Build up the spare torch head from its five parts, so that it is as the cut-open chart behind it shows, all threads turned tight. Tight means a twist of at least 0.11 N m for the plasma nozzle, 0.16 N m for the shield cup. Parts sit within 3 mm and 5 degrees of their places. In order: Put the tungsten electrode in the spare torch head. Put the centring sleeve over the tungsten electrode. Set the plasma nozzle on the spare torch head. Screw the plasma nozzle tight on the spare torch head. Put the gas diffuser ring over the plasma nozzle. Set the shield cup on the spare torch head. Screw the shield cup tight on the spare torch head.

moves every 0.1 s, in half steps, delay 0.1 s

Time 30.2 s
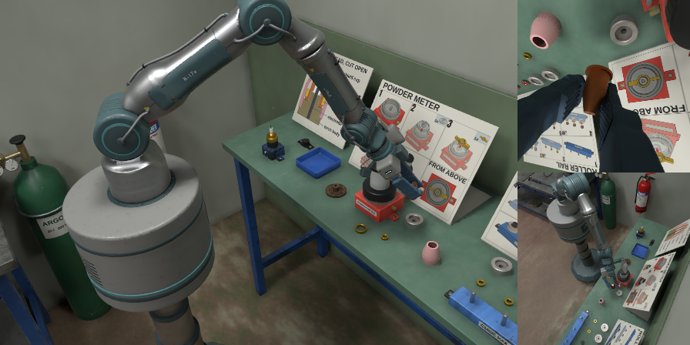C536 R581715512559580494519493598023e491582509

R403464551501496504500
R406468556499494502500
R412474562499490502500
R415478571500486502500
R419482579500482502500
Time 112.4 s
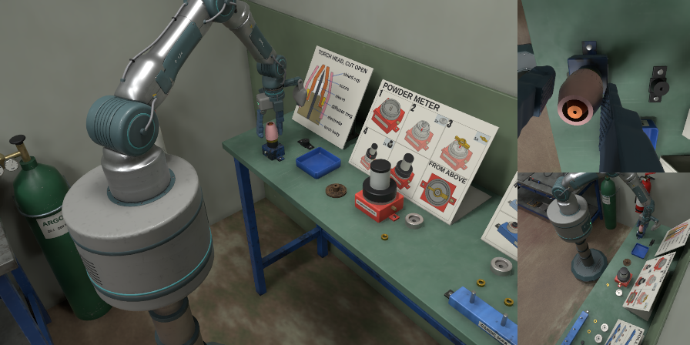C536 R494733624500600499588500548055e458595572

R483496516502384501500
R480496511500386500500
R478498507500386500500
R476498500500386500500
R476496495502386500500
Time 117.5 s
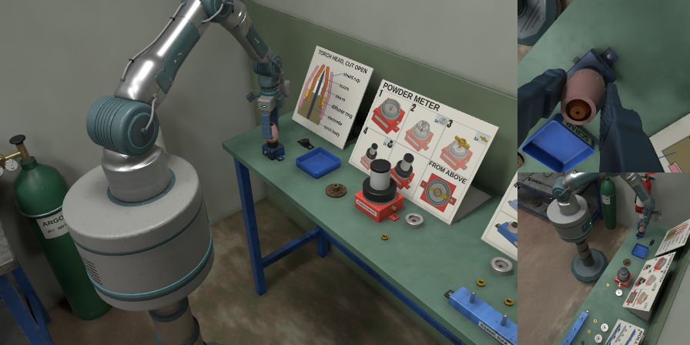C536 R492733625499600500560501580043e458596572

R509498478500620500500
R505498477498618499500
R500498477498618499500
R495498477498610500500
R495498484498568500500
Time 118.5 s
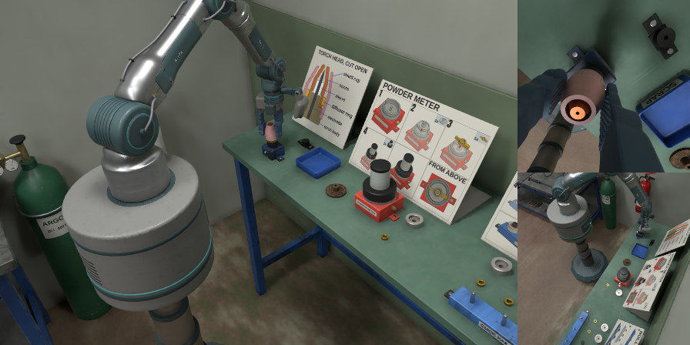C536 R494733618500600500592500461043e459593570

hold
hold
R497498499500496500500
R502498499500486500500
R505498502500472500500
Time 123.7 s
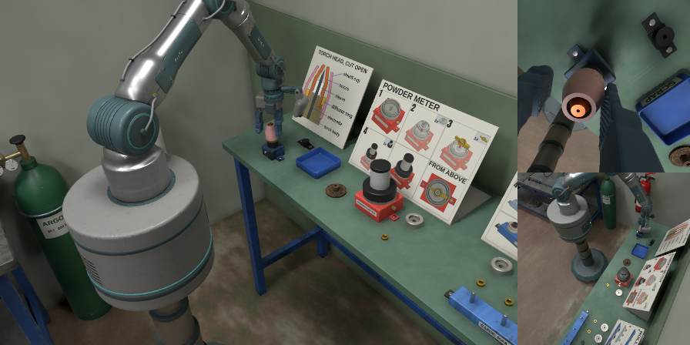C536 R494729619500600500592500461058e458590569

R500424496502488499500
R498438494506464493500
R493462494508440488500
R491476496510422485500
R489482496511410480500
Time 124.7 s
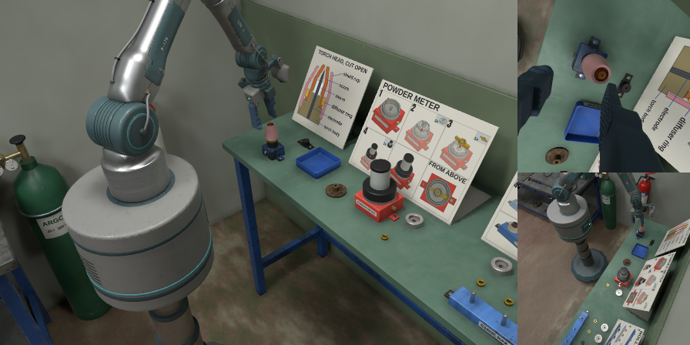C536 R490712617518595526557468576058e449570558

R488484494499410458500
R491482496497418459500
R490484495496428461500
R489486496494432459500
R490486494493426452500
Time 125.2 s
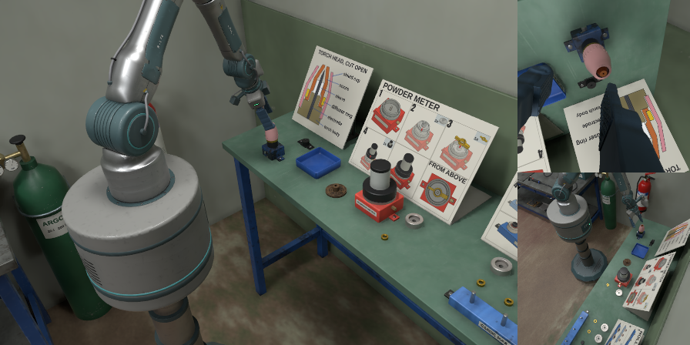C536 R487708617528587541477465591058e446566555

R491484493490422447500
R492484492489428449500
R492486494490440455500
R494488495493456465500
R496492496494472477500
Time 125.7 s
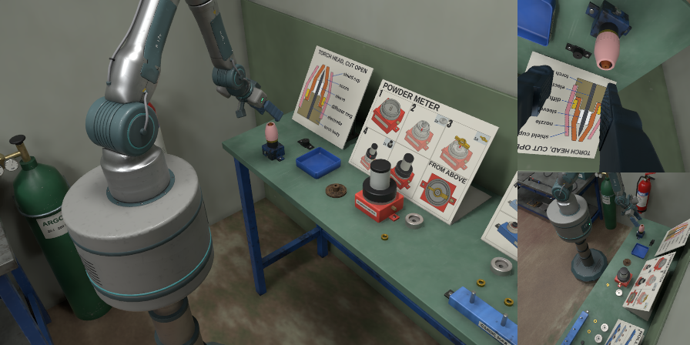C536 R485705616535578553420495560058e445565554

R497496497497488490500
hold
R499496498500500500500
hold
R499498496
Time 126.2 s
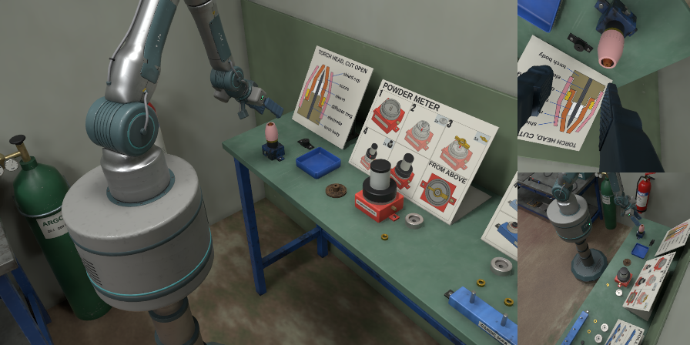C536 R485705616535577554416500555058e445565554

R499498496
hold
hold
hold
hold
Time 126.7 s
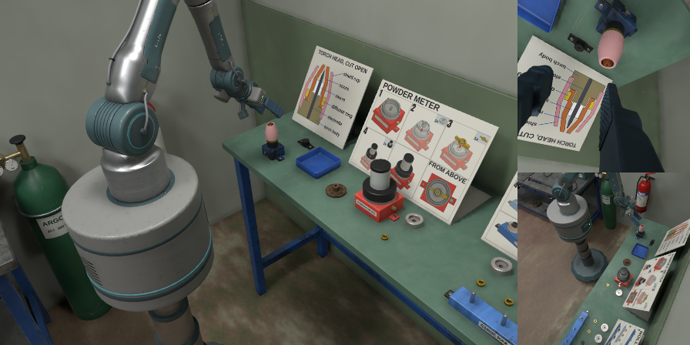C536 R485705615535577553416500555058e445565554

hold
hold
hold
hold
hold
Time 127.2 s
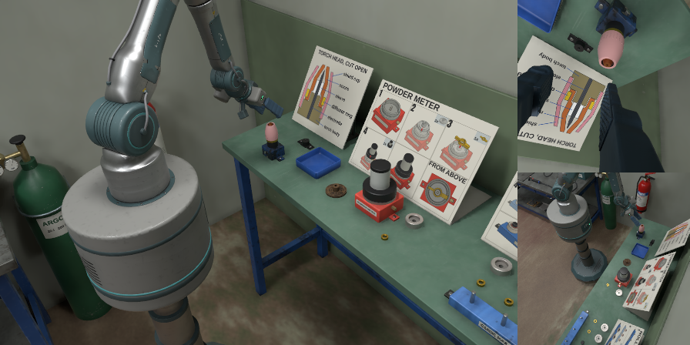C536 R485705615535577553416500555058e445565554

done
